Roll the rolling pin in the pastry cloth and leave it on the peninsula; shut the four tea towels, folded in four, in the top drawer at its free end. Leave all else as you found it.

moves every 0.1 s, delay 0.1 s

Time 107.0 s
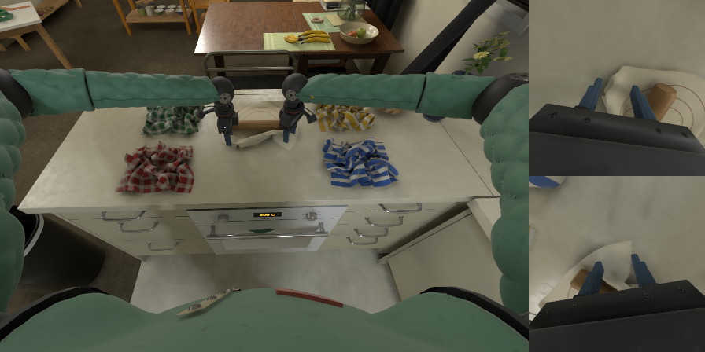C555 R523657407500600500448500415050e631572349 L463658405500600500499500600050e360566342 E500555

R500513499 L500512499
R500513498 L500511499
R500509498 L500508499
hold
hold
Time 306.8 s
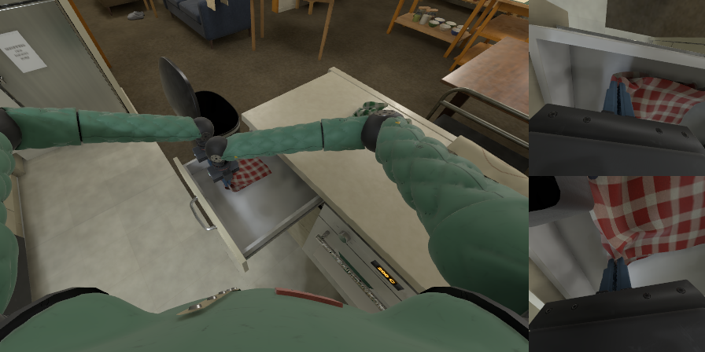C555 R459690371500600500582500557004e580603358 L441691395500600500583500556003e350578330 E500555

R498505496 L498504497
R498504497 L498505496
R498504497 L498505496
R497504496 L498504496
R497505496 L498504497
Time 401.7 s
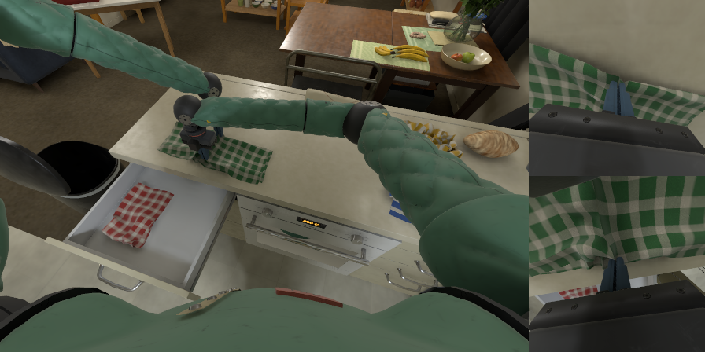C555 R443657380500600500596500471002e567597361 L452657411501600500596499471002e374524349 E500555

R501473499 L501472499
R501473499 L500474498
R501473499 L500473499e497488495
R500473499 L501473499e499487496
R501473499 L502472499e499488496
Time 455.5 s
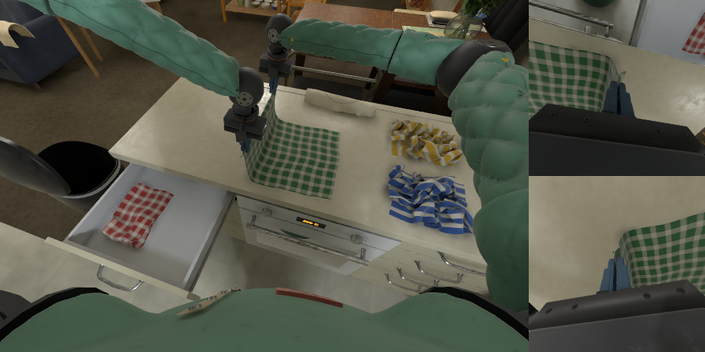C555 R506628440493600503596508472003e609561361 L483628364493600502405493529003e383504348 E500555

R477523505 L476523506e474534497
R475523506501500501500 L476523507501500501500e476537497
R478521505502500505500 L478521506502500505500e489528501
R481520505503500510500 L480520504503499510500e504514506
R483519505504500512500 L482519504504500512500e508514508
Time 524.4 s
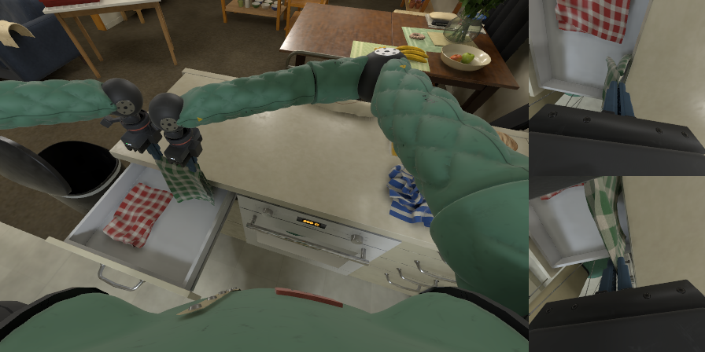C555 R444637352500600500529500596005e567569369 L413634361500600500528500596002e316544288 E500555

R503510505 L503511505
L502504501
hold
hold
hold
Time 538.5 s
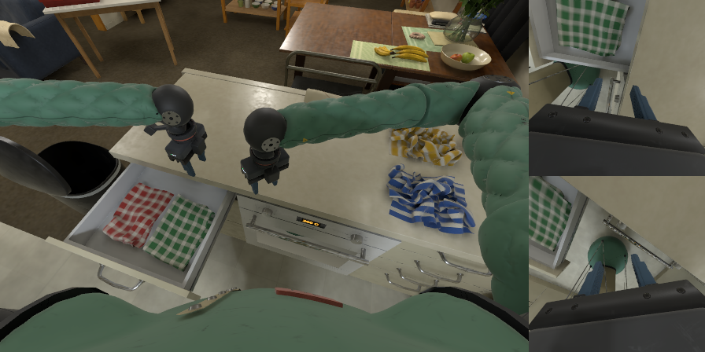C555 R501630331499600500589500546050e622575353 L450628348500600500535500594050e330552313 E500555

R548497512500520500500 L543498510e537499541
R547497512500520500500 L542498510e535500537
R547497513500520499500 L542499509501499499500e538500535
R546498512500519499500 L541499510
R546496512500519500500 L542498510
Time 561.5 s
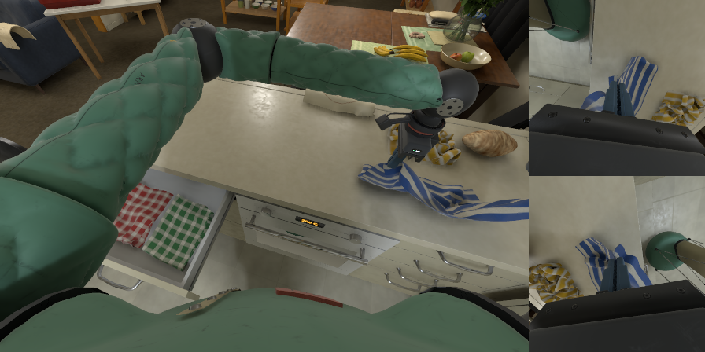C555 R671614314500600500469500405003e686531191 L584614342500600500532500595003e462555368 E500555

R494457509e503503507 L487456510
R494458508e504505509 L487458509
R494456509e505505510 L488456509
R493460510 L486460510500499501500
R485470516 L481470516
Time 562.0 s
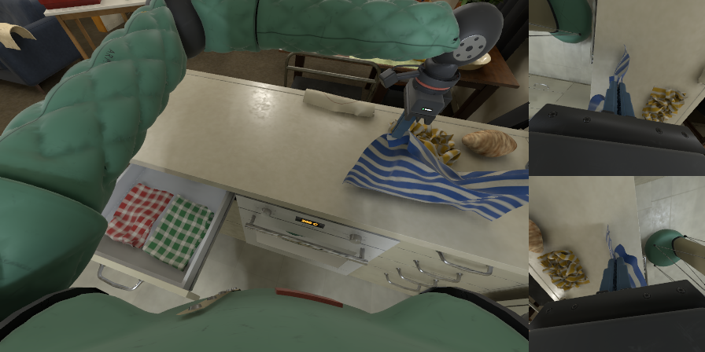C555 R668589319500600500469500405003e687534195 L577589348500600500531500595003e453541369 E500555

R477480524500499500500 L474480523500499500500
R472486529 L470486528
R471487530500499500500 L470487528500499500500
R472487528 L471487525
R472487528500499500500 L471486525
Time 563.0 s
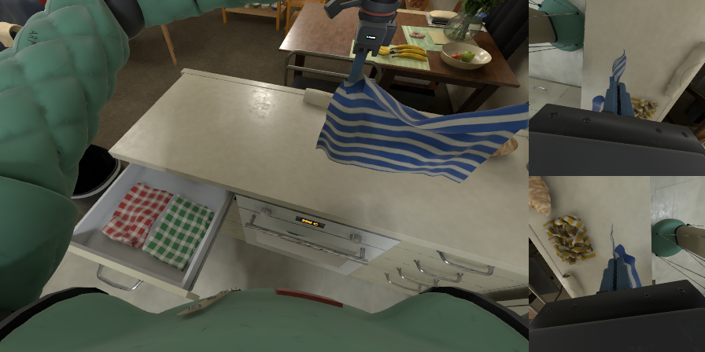C555 R641573349500600500472500404003e695544238 L548573376500600500528500596003e423534368 E500555

R472488528 L471488526500499500500e480495497
R471493528 L469493526e479499497
R470498527 L468498526500499500500e476502496
R468501527501499500500 L466500527
R469502527e491510545 L467502526
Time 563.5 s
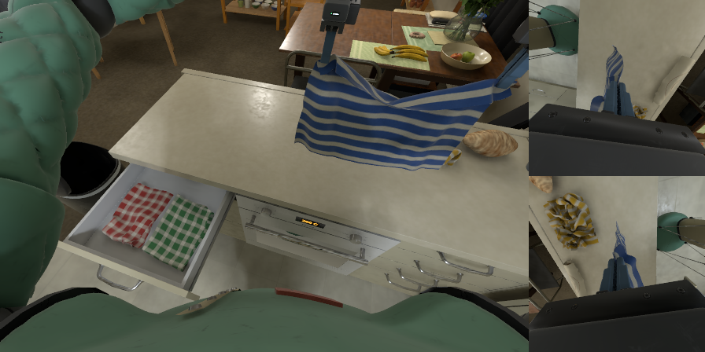C555 R628569362500600499473500404003e693549259 L534569389500600500527500596003e413533366 E500555

R469501528500499500500e488507548 L467501526
R469502528e486508548 L467502526501499500500
R468503528e486509545 L467502526
R468502528501499500500 L467501526
R469501527 L467502526500499500500
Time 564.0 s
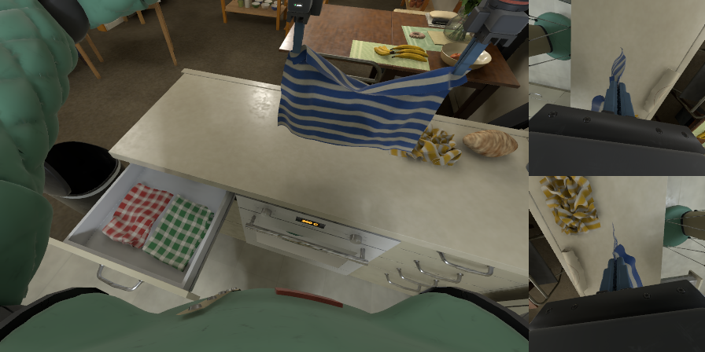C555 R610570379500600499475499403003e685554286 L516570404500600500526500596003e398535362 E500555

R468501528 L467501526
R469501527e480503541 L467502526
R468502527500499500500e481495538 L467502527
R469501527e481489535 L467501526501499500500
R469501527e480487535 L467501525e493499498
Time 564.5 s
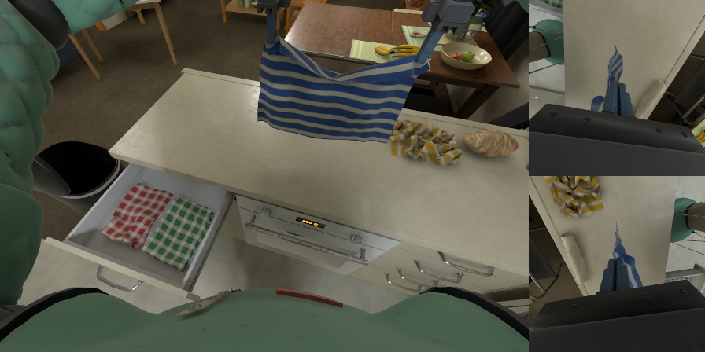C555 R594571394500600499476499403003e676554305 L499571418500600500525500597003e389537359 E500555

R469501527e478489535 L467500526500499500500
R471502526501499500500 L469503524500499500500
R481500516 L480500516
hold
R500500498
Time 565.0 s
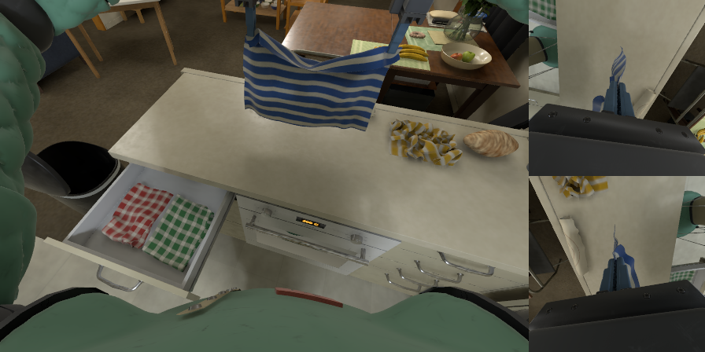C555 R584572404500600500477500403003e668550316 L488571428500600500524500597003e385537356 E500555

hold
hold
hold
R497500500 L497502500
R497500499
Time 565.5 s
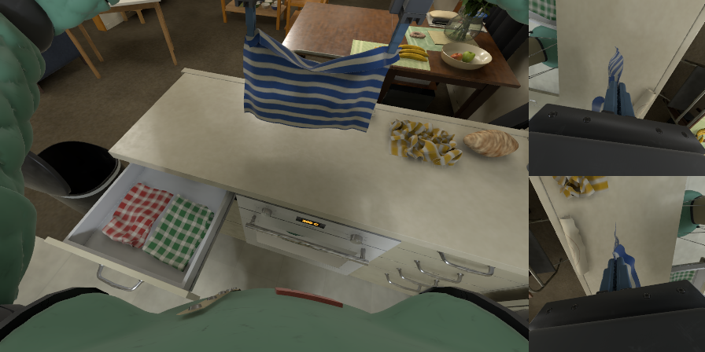C555 R584572404500600500477500403003e668550317 L488571428500600500524500597003e385536357 E500555

L498501499
hold
hold
hold
hold
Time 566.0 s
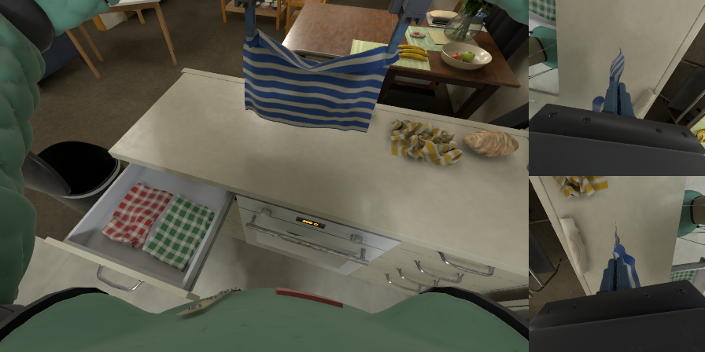C555 R583572404500600500477500403003e668550317 L487571428500600500524500597003e384537357 E500555

R501500499 L497500499
R503500498 L495500499
R505499497 L493499499
R504499497 L493500499
R505499497 L493500500
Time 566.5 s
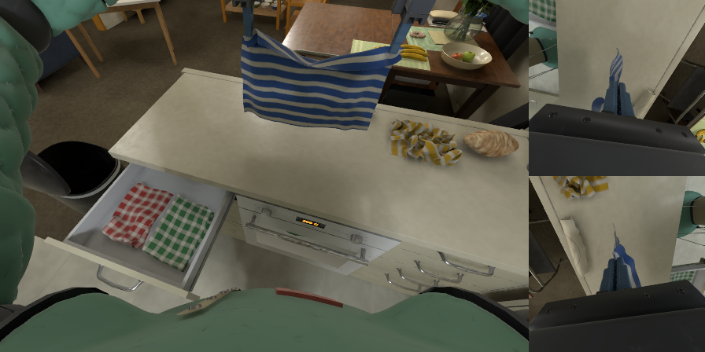C555 R585571404500600500477500403003e669550316 L486571428500600500524500597003e383537356 E500555

R505500497 L494500500
R505500497 L494500500
R505500497 L493500499
R504500497 L493500499
R504499497 L493500500
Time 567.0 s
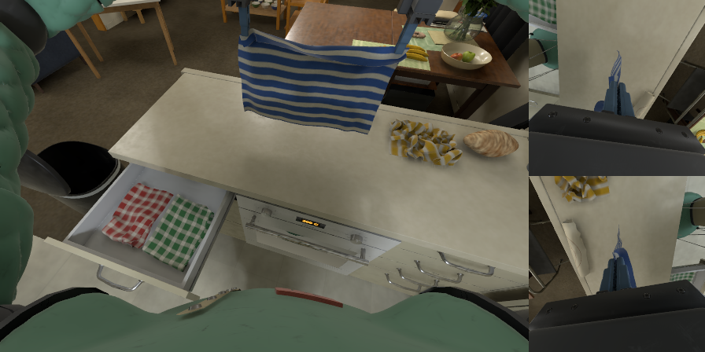C555 R588571403500600500477500403003e670551314 L483571429500600500524500597003e382537356 E500555

R504499497500501499500 L493500500
R505499498 L493500500
R505500498 L493500500
R505500497 L493500500
R497500499 L500500498
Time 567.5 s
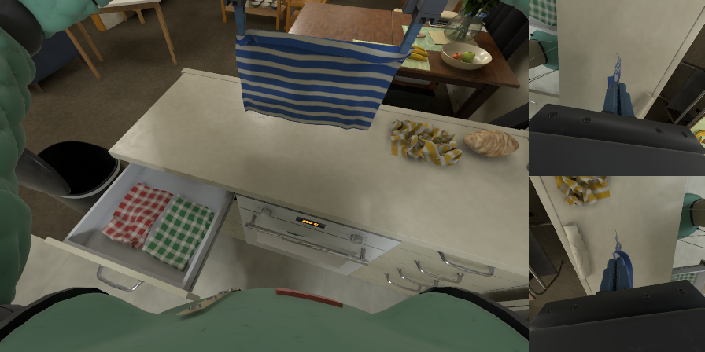C555 R591571402500600500476500403003e672550312 L480571430500600500524500597003e380537355 E500555

hold
hold
hold
hold
hold
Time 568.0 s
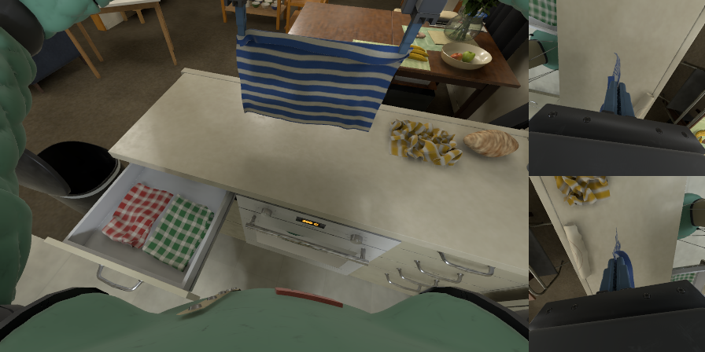C555 R590571402501600500476500403003e671550312 L481571429500600500524500597003e380538355 E500555

R499500498
R499501499 L499501500
R500505508 L501505508
R502510518 L502510518
R503513524 L503514524
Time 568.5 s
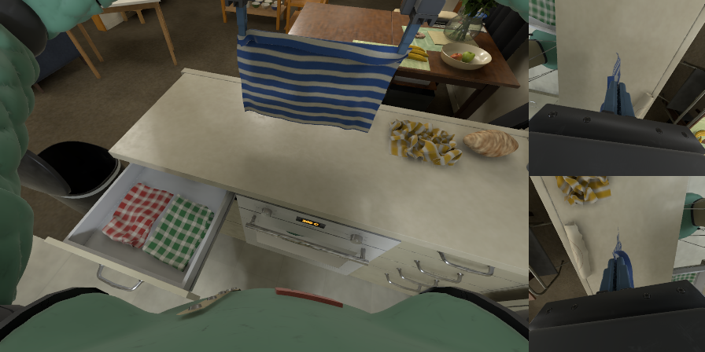C555 R591572405500600500476500403003e671551313 L481572432500600500524500597003e381538356 E500555

R503513525501499500500 L504514525500499500500
R503512525 L504513524
R502512523 L503512522
R502512516 L502513516e518504507
R501512509 L500513510
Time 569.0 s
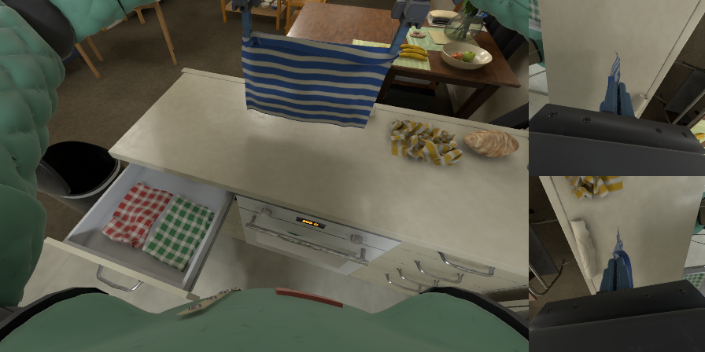C555 R593580418500600500477500403003e666554319 L484580445500600499523501597003e391541360 E500555

R500512505 L500512505
R500513505 L501513504
R501513506 L501514505500500500500
R501513505500500500500 L500514505
R500512501 L499513502
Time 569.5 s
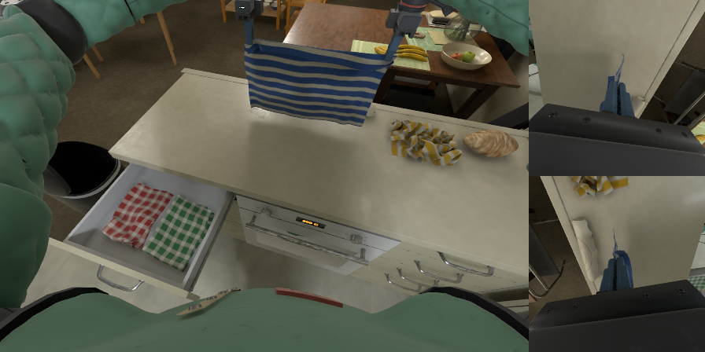C555 R593586422500600500477500403003e665556320 L485587449500600500523500597003e393544361 E500555

R498511497 L498511497
R497510494 L497510494
R497511493 L497510493
R498511494 L497511494
R498511494 L497512494
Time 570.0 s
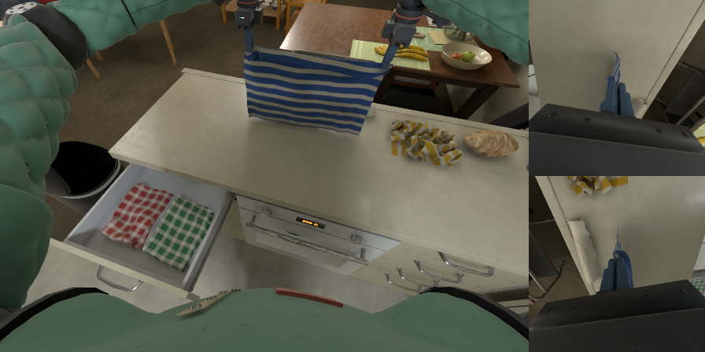C555 R593592421500600500477500403003e665558319 L484592447500600500523500597003e392547361 E500555

R496514489 L496515488499500500500e496505499
R495518482499500500500 L495518482
R494519478498500501500e504506494 L494519478499500500500
R494518478 L493519478498500500500
R494519479498500500500 L493519478498500501500
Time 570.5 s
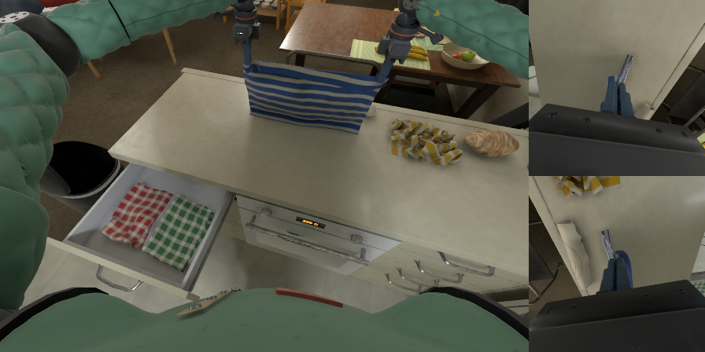C555 R591600413499600499477499403003e668561316 L482600440500600499523501597003e387550358 E500555

R494521479498500500500 L494521479498500501500
R494521479 L494521479498500500500
R494520479499500501500 L494520479498500500500
R493520478498500501500 L493520478
R494519478 L493520478498500500500
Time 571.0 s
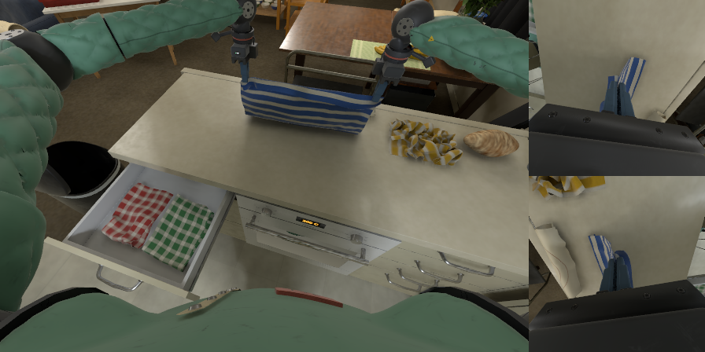C555 R589611403499600496477496403003e671564310 L480611430499600495523505597003e381556355 E500555

R494519478498500500500 L493519478498500500500e493508496
R494520478498500500500 L493520478498500501500
R494520479498500500500 L494519479
R494521479 L494521479498500500500
R494519479499500500500 L494520479498500500500
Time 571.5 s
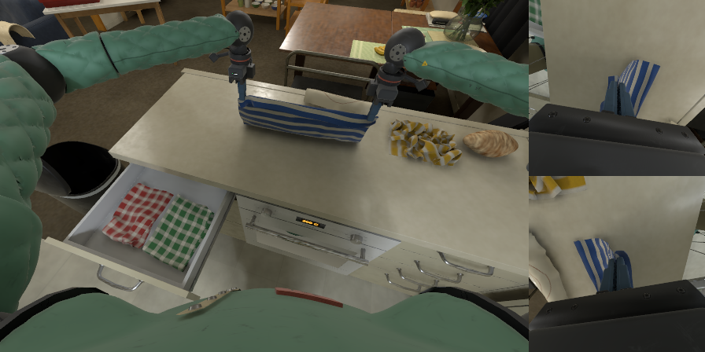C555 R586622392498600493477493403003e674568306 L477622419498600493524507597003e374561352 E500555

R494518480498500501500 L493519479
R496513486 L495513485499500500500
R498505493
hold
hold
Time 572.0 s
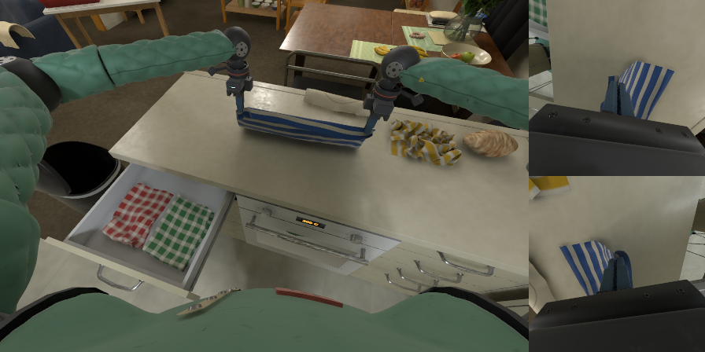C555 R585628386497600491477491403003e676570303 L476628413498600491523509597003e370566349 E500555

hold
L499500498
hold
R500499498 L500500497
hold
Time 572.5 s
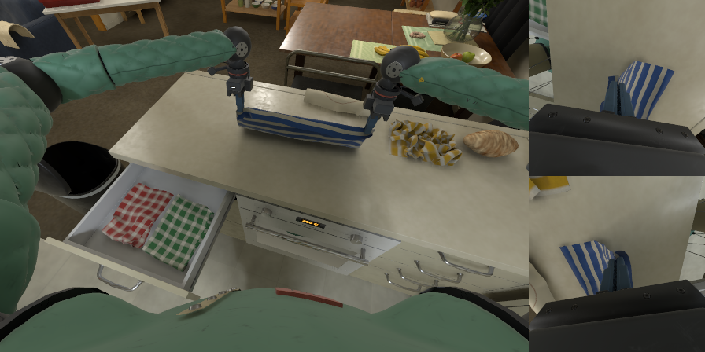C555 R585628386497600491477491403003e676570302 L476628412498600491523510597003e371566349 E500555

hold
L499500499
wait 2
R497506494 L497506494
R495514486499500500500 L494515488499500501500
R494519481498500500500 L492520482
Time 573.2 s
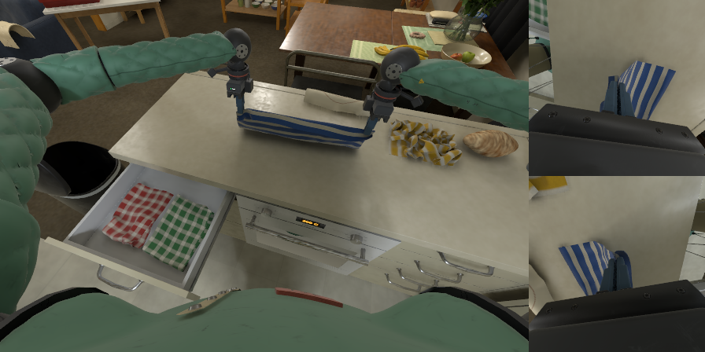C555 R584631383497600491477490403003e676571301 L475630410497599490523510597003e369567349 E500555

R494520479 L493520480498500500500e494509495
R494521478498500500500 L494520479e494508495
R494520479 L494520479498500501500e494508495
R494519479498500500500 L493520478
R494520479 L493520479498500500500
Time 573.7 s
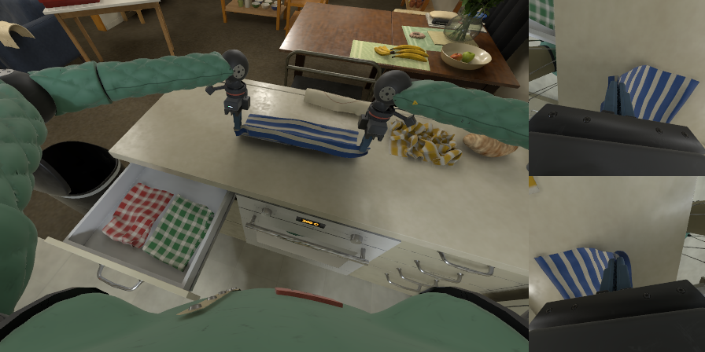C555 R582640374497599488477488404003e677573299 L473640401496599488523513596003e366570346 E500555

R494518480496500501500e500504499 L494518480496500501500
R494515482493500502500 L495515482493500502500
R495514483490500503500 L495515482490500502500
R496514483490500503500 L495514483490500502500
R496514483490500502500 L495514484490500503500
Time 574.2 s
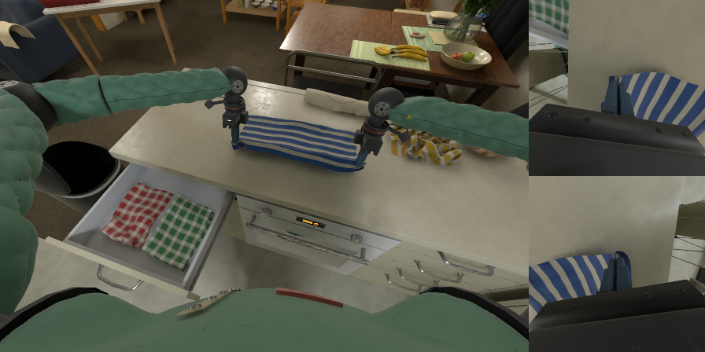C555 R579648365494597477477476406003e678576297 L470648391494597477523524594003e364575344 E500555

R495513483490500502500 L495513483490500503500
R495513483490500503500 L495513483490500503500
R495513483490500503500 L495513483490500502500
R496512484492500502500 L495512484492500502500e505507501
R496511485494500501500 L495511485494500502500e502504500
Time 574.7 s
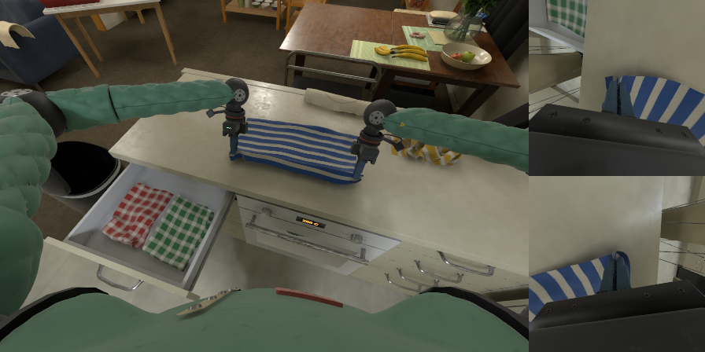C555 R577655356490591460479459411003e676580298 L468655383490591460521541589003e366580344 E500555

R496509485496500501500 L496510486496500501500
R496509486497500500500 L496510486497500501500
R497508490 L496509489
R498509494500500500500 L497509494500500500500
R499509497502500500500 L498508497502500499500
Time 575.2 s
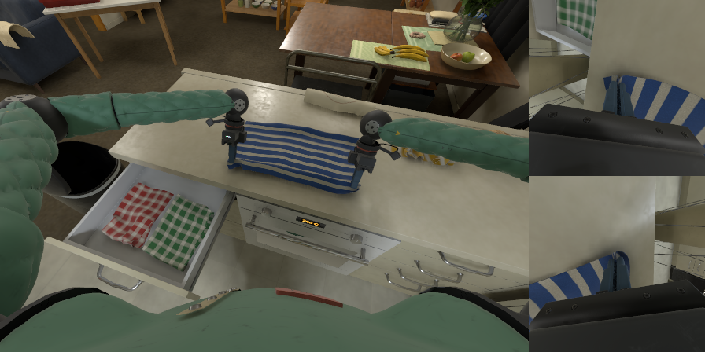C555 R576660350489589455479454414003e676582297 L467660377488589455521547586003e366583343 E500555

R499509497503500499500 L499508497503500499500
R498506497506500498500 L499507497506500498500
R499503498511500497500 L499504499511500497500
R499501500515500496500 L498502500514500496500
R499501500515500496500 L498501500515500496500
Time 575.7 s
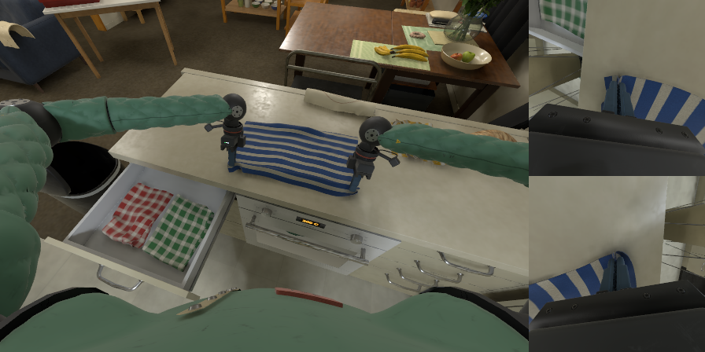C555 R576663349492594466478465409003e677582295 L467663376491594466522535591003e363584340 E500555

R499502500515500496500 L499502500516500496500
R500501501515500496500 L500502501515500496500e486496491
R500501501516500496500 L500501501515500496500
R499501501516500496500 L499501501515500496500
R499501500511500497500 L498501499511500497500
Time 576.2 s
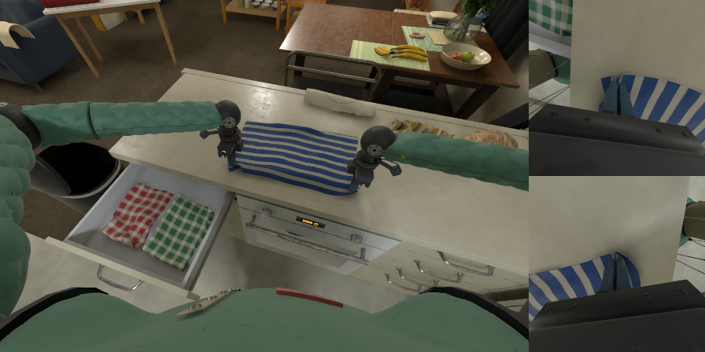C555 R576664351498600493476493403003e680581290 L467663377498600492523508597003e355582335 E500555

R499500499
L499501500
L499501500501500500500
hold
L499500499
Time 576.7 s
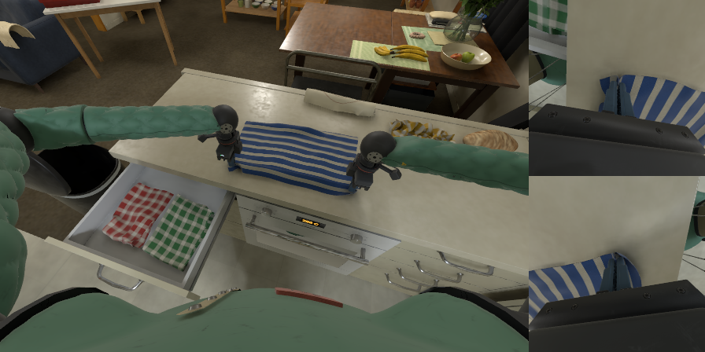C555 R576664351500600499476500403003e681581288 L467663377499600500524500597003e352582333 E500555

R499500499501500500500
hold
hold
L499501500
hold
hold
